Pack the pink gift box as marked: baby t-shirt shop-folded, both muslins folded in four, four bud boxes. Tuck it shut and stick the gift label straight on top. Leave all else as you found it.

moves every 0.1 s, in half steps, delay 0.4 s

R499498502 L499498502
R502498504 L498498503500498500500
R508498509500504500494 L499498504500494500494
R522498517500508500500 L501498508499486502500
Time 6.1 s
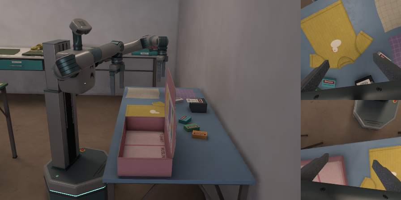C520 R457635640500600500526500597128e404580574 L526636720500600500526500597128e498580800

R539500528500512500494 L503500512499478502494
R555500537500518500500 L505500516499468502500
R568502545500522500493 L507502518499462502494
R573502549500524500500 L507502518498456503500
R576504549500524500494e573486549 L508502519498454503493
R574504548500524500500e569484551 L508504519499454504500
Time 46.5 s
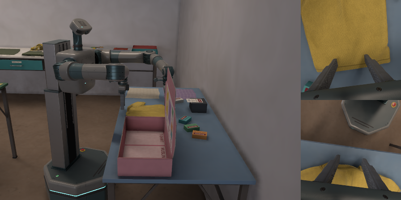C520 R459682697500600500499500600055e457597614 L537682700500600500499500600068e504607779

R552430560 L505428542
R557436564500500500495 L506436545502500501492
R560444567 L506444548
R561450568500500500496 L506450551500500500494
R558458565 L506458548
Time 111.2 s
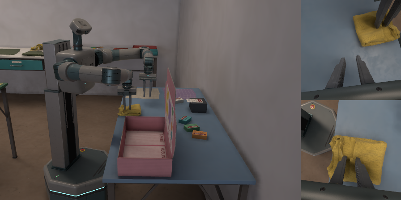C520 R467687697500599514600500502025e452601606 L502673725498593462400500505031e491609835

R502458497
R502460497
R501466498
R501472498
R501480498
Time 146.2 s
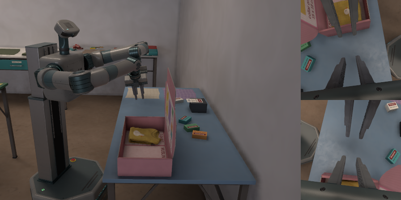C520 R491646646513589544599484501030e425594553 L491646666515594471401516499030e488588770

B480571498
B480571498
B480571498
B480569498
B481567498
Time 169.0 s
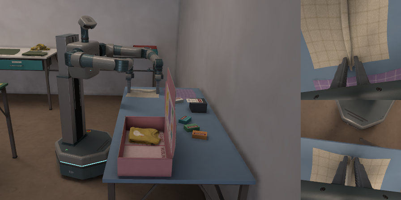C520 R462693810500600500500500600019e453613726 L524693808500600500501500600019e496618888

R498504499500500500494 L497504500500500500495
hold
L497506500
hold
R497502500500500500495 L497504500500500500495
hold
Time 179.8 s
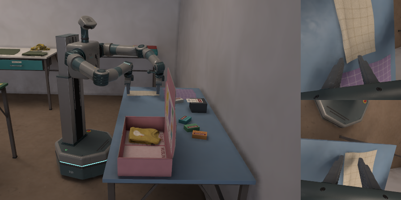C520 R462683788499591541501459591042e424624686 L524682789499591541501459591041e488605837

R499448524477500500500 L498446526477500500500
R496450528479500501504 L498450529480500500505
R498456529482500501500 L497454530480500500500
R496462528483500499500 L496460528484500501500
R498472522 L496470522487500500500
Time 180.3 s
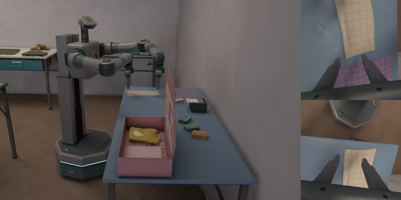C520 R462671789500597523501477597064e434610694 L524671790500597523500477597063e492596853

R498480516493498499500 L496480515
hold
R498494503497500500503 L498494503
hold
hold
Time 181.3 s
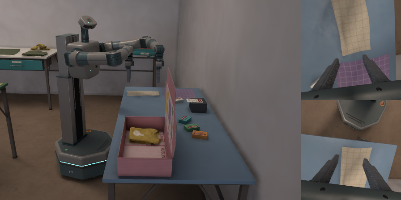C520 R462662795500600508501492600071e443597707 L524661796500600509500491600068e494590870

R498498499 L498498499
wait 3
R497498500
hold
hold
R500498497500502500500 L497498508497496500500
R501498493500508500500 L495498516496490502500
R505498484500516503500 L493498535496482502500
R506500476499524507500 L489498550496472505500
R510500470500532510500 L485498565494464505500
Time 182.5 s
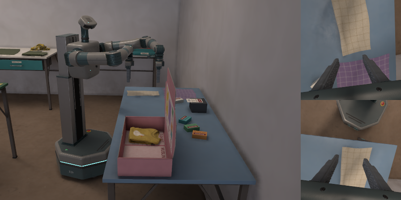C520 R462661795500600508501492600071e443597707 L524661796500600509500491600068e494590870

R513502467500538510500 L483500571492458507500e499502583
R515502468500540510500e486502482 L479502572491454508500
R518502471497542510500e490496487 L478502571491454508500
R518502473497542510500 L475502564491454508500
R520504478499542512500 L474504556491454508500
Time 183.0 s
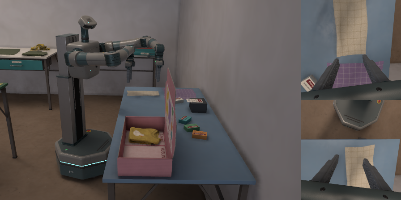C520 R464662791497600509516492598071e441597705 L522661804496600505484494598068e495591879

R522504479500542510500 L472504549491452508500
R522504482500542510500 L469504540491452508500
R524504486500542510500 L467504533493452509500
R524506488500542510500 L464506523491454508500
R528508494501544508500 L461508515492454507500
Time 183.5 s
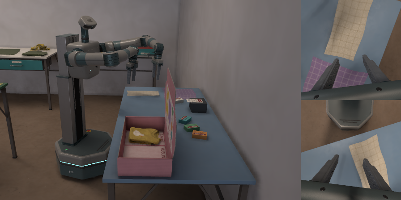C520 R468663785491599509545496589071e439597702 L518662818491600496452499588068e493591898

R532510497504546508500 L458510508491454505500
R536512505506546505500 L453510502491454505500e487502540
R541516509508546503500 L448514498491452505500
R545520514508546503500 L446518494492452504500
R547524518509548502500 L445522493492452504500
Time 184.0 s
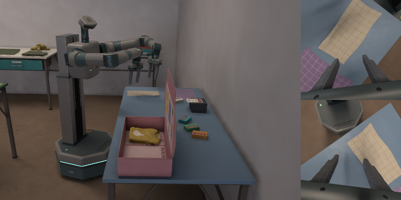C520 R473664783487598513570500572071e438599701 L511664824489598487426501567068e490593912

R547528521510548503500 L447526490491454505500
R546532526510548503500e510524510 L449530488489454504500
R543534526510546503500 L454534484489454504500
R539538525509546502500 L458540485490454503500
R530548523509544502500 L468548483492454504500
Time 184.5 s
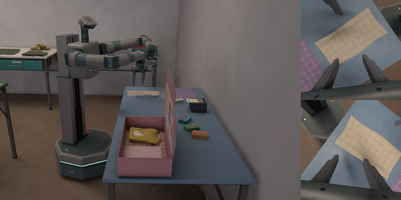C520 R483668785490597522590499544071e439602701 L501668823493597477408502538068e487594920

R524556521508540503500 L478556483492458504500
R515566517504528501500 L485568483495472504500e509538492
R509572512503516500500 L489574489e510538487
R504562508 L493564492
R501546506 L496546495
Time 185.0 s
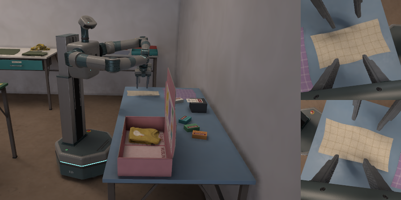C520 R491677790496595530599500513071e441608703 L493676820499595469400501506068e486598924

R499522502 L497526498
hold
hold
hold
L498498499
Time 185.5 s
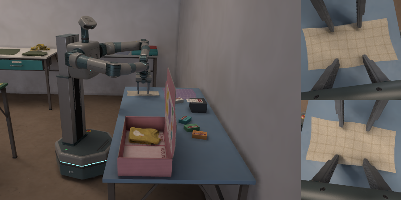C520 R493689793499595532600501503071e442616704 L492689818501595468400499497068e487604922

R497502500 L498500499
R497504500 L498502499
R497506500 L498506499
R500506500 L498506499
R498506499 L497506500
R498506499 L497506500
R498506499500500500497 L497506500
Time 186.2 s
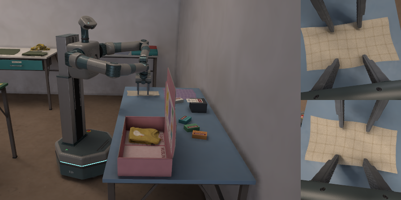C520 R493690793499595532600500503071e442617704 L492690818501595468400500497068e488606922

R497506500 L498506499
R497508500 L498506499
R497508500500500500497 L498508499500498500497
hold
L498506499500500500500
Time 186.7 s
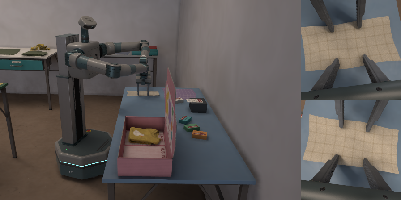C520 R493692793499595532600500503068e442618704 L492692818501595468400500497068e488607922

R498506499
R498506499500500500495 L497506500500500500495
L497504500
R498506499500500500496 L497504500500500500496
hold
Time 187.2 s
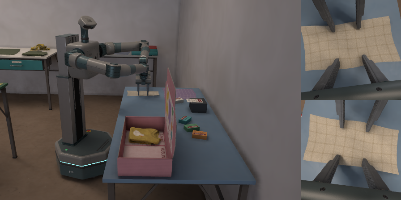C520 R493692793499595532600500503065e442618704 L492692818501595467400500496066e488607922

R497504500500500500496 L497504500500500500496
hold
R497504500500500500495 L497504500502500501495
hold
R498506499500500500496 L498504499500500500496
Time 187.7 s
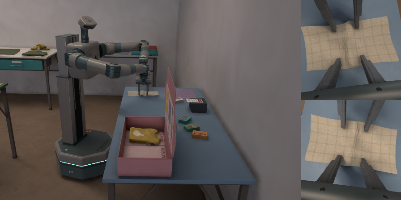C520 R493692793499595533600500503057e442618704 L492692818501594467400500496057e488607922

L498504499500500500500
R498504499500500500496 L497504500500500500495
hold
R497506498500500500490 L497504500500500500492
R496506499500500500490
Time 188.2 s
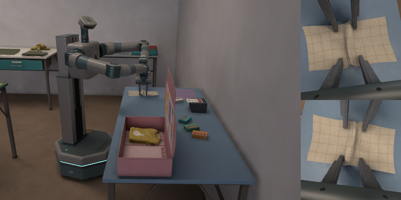C520 R493692793499595533600500503045e442618704 L492692818501594467400500496046e488607922

R496506499500500500497 L497504500500500500496
hold
R498504499499500502494 L498504499502500501494
hold
R498506499500500500495 L498504499502500501494
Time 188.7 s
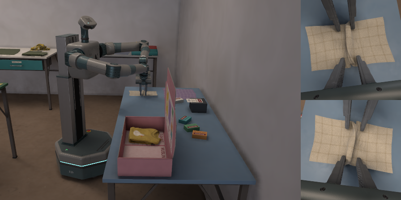C520 R493692793499594533600500504031e442618704 L491692818501594467400500496033e488607922

hold
R497504498500500500494 L497504500500500500495
hold
R498506499499502502494 L497504500500500500494
hold
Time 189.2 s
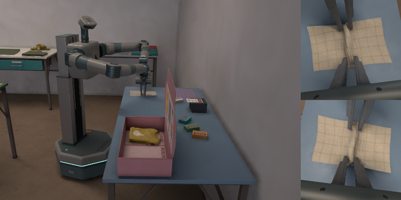C520 R493692793498595533600501504019e442618704 L492692818501594467400500496019e488607922

R498506499498500499494 L497506500500500500494
R498504499498500499494 L497506500500500500494
L497504500502500501495
R498504499 L497504500503500500495
L497504500503502500495
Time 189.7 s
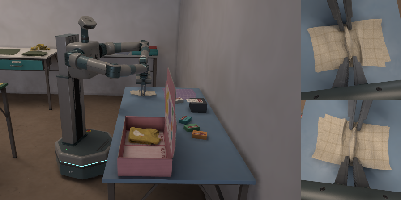C520 R493692793498594533600501503012e442618704 L492692818501594467400500496012e488607922

R498506499
hold
R498504499 L497506500500500500500
hold
hold
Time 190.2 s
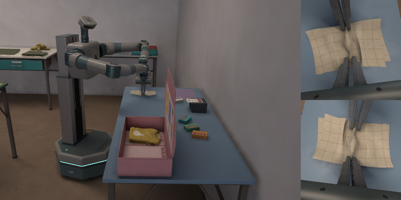C520 R493692793499595532600500503005e442618704 L492692818501595467400500496011e488607922

R498506499 L497504500
hold
hold
R498504499
hold
hold
R498506499 L499506502
hold
R498504499 L497504500
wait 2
R498506499
hold
R498504499
hold
L499506502
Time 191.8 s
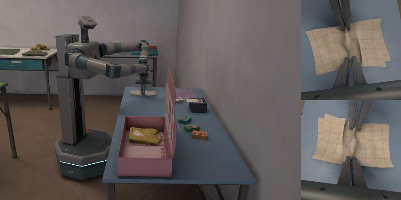C520 R493692793499595532600500503005e442618704 L492692818501594467400500496011e488607922

R498506499
hold
R498504499 L497504500
hold
R498506499
hold
R498504499
hold
hold
R498506499 L497506500
hold
R498504499
L497504500
hold
R498506499
hold
R498504499
hold
hold
L499506502
R498506499
L497504500
R498504499
hold
R498506499
hold
R498504499
hold
hold
L497506500
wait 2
R498500499 L499500502
R498494499 L499494502
R498482499 L497482500
R497468498 L497470500
R496454499 L497456500
R496446499 L497448500
R496442499 L497444500
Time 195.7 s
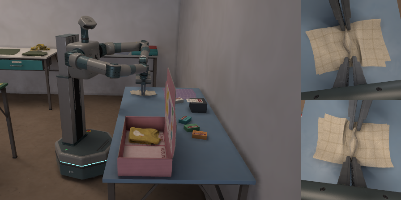C520 R493692793499595532600500503005e442618704 L492692818501594467400500496011e488607922

R496444499 L497442500502502501500e497466500
R497446500 L498446499
R496452499 L498452499
R496464499 L498464499
R498474499 L498474499
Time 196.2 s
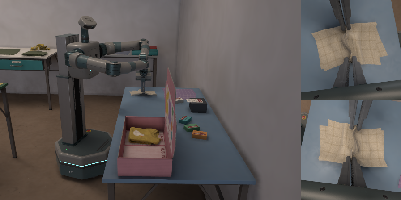C520 R493684793499595532600500503004e442614704 L492684818502595467400500496010e487603923

R498486499
hold
hold
hold
hold
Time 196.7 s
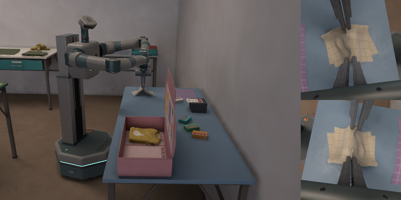C520 R492675793499595532600500503004e441609704 L492675818501595468400500497010e486598923

R497502500 L497502500
R498508499 L497508500
R498518499 L497518500
R498528499 L498526499
R497538500 L498534499
R497544500 L498540499
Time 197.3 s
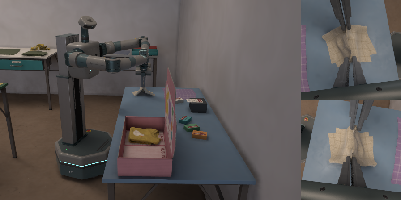C520 R493674793499595532600500503004e441608704 L492674818501595468400500497010e486598923

R497548500 L498544499498498499500
R498548499 L496546499e504524498
R498544499 L497542500
R498538499 L496538499
R496530499 L498528499
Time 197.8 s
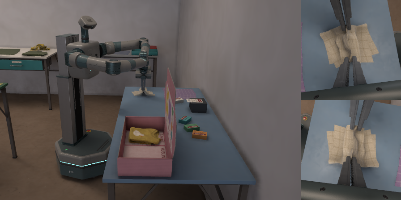C520 R493681793499595532600500503004e441612704 L492681818500595468400499497010e487601923

R498520499 L498518499
L498508499
R498506499
hold
hold
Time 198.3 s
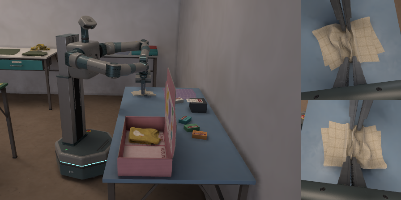C520 R493690793499595532600500503004e441617704 L492689818501594467400500496010e488605922

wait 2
R496500499500500500509 L497500500500500500510
L498500499500500500509
hold
L498498499
R498498499
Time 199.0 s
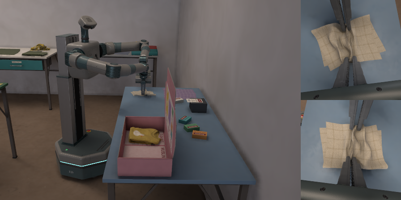C520 R493691793499595532600500503004e441618704 L492690818501594467400500496010e488606922

hold
hold
hold
hold
hold
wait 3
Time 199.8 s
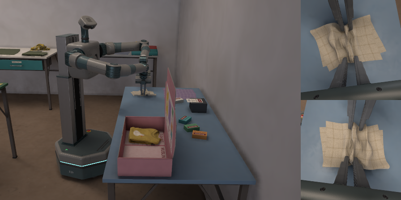C520 R493691793499595532600500503013e441618704 L492690818501594467400500496019e488606922

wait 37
R497500500500500500530 L497498500500500500526
hold
hold
L498500499
hold
hold
hold
hold
hold
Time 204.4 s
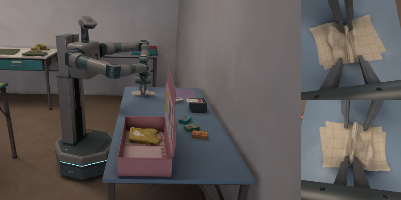C520 R493691793499595532600500503013e441619704 L492690818501594467400500496045e488606922

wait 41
R498494499500500500526 L497494500500500500525
R498484499e502488501 L497484500
R498466499 L497466500
R497438500 L498438499
R496420499498496499496 L498420499501506498495
R491422495497482498500 L501420498505518496500e499452492
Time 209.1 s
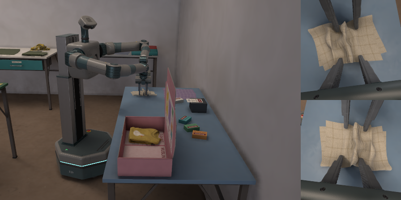C520 R493691793499595532600500503061e441619704 L492690818501594467400500496057e488607922

R486434489494470495492 L502434497508532496496e503454480
R481446482491460495500 L511446496511540496500e508464471
R473454476489456494487 L519454492511544496495e510470465
R465458473488454496500 L526458490511546496500e513480457
R459462468488454496495 L531462486511546496496e514480453
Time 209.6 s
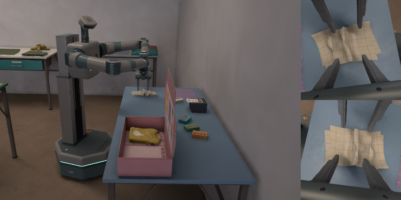C520 R492680793498595532600500506069e441611704 L492679818500595468400500500065e487600923

R454464464488454496500 L535466484512546494500e516486447
R451470465489454494496 L539470485512546494495e516486444
R451472465489454494500 L541472483512546494500
R450478469488454496495 L541476483512546494496
R454482474488454496500 L539480482512546494500
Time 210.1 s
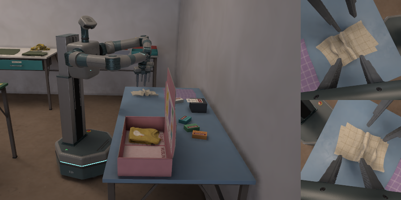C520 R487670788493597523593498536051e441604704 L496669816495597476405502530052e489594916

R458486480488454496497 L538486484511546493497
R461490488491454495500 L532492485509546495500
R465494496492454494500 L528494484508546493500
R469496504494456495500e505492509 L525496481506546492500
R474498510495458494500e507492511 L522498479503546492500
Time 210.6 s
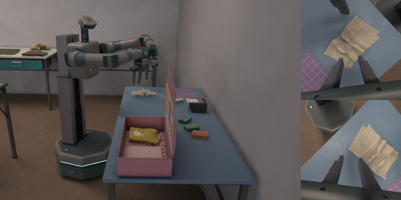C520 R478665781492599513576498564042e438599700 L505664813492599486420501560043e492591905

R476498514496458495500 L520498478503548492500
R477498520498458493500 L518498476503548492500
R479498524498456493500 L516498472503548492500
R481500528498456493500 L515500471503546492500
R483500532498458493500 L513498470501546493500
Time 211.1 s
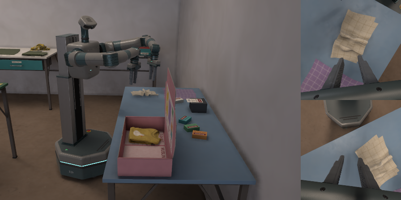C520 R471664780493600505552500585039e438597701 L511663809493600494444501583040e494591895

R485498536498460496500 L512498471501546493500
R486498537498462496500 L511498473502542494500
R489498534498468496500 L508498476502536494500e500496464
R490498525498476496500 L505498481501526496500e500498470
R492498517500484497500 L503496487501518496500
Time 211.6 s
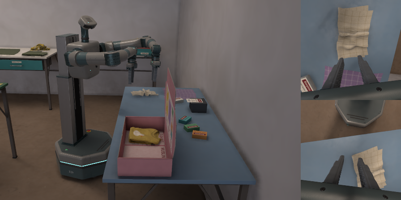C520 R467664785497600501523499597039e441597704 L515663804496600498475501597040e495592887

hold
L498498499
hold
hold
R503502500 L498502499
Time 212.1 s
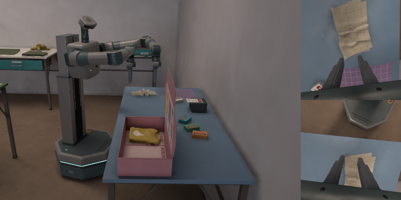C520 R465664791500600500502500600039e444596710 L517663799499600500499500600040e495591881

R508508496 L501508496
R516518492 L504518488
R523530487500500500497 L506530482500500500497
R529542485e501528496 L508542476
R533552483e501532496 L508552476
R532558485 L507558478
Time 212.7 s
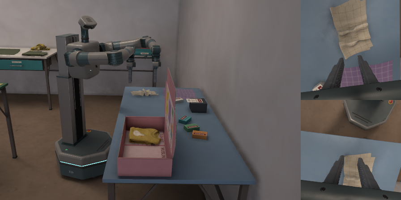C520 R466665792500600500501500600039e444597710 L517664799500600500500500600040e495592881

R527562485 L508562481
R519566489 L504566485
R512568491 L503566490
R506564495 L499564494
R502556497 L498556496
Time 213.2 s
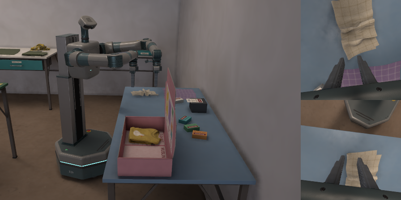C520 R472673789499600500501500600036e444602709 L519673794500600500500500600037e496597876

R501542498 L497544498
R500528500 L498528499
R498516499 L497514500
hold
hold
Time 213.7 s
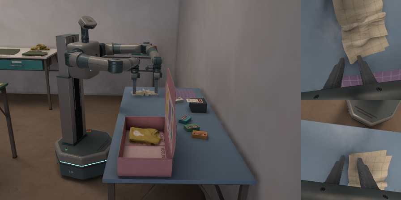C520 R475687787499600500501500600036e445611708 L520686792500600500500500600037e496605873

hold
hold
R499500502 L497502500
R499504502 L497504500
R499506502 L497506500
R497506500 L500506500
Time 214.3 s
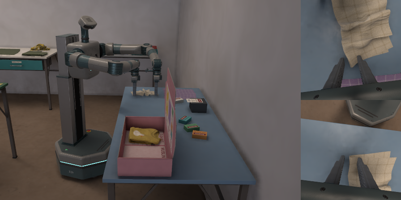C520 R475691787500600500501500600036e445614708 L520690792500600500500500600037e496607872

R497506500 L500506500
R497506500 L499506502
L497506500
R499504502 L497508500
R497506500 L497508500
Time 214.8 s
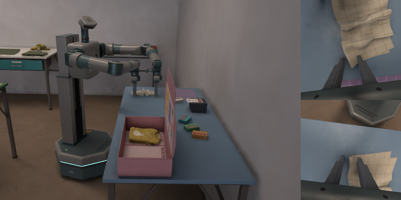C520 R475692787500600500501500600036e445615708 L520692792500600500500500600037e496608872

R497506500500500500494 L499508502500500500493
R497504500
hold
R498504499 L497504500
R498504499500500500495 L497504500499500502495
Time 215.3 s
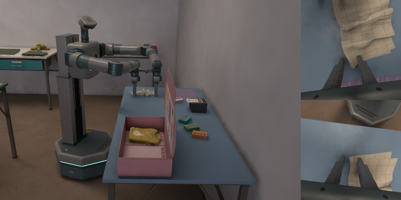C520 R475693787500600500501500600035e445615708 L520693792500600500500500600037e496609872

hold
R498504499498500499494 L498506499499500502492
hold
R498504499497500500492 L497504500500500500495
hold
R498506499499500502496 L499504502500500500494
